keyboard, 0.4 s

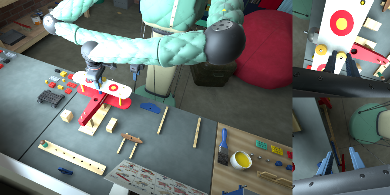R 1 742 755, 0 100 0, 35 0 94, 43. L -192 652 582, 0 100 0, -23 0 -97, 24. Base. Camera 854, 7 78 62, 100 -9 0

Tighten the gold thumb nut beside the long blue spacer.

L> q16 z11
